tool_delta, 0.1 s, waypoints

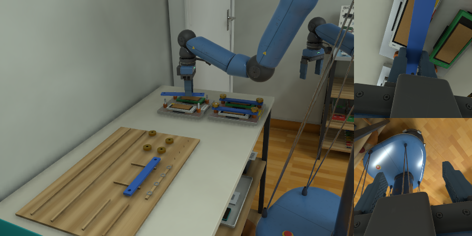R 607 486 1397, 0 100 0, 87 0 50, 94. L 23 474 1219, -1 100 -1, 21 1 98, 23. Base. Camera 567, -3 44 90, 100 6 0

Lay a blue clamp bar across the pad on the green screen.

R500500501 L489553502499500518491 B500500500
